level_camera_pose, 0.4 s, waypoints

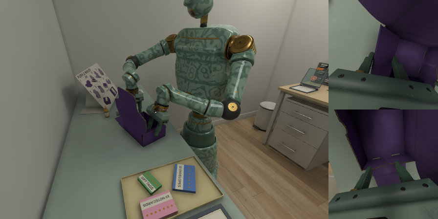R -178 436 794, 0 100 0, -76 0 -65, 62. L -62 456 645, -32 94 -10, -63 -14 76, 50. Base. Camera 1314, 0 46 89, 100 1 0
R456609449500600500424500435062 L484614411468594490437486576050 B500500500

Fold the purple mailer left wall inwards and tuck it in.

R456611449500600500424499435063 L483617408462590477437493577050
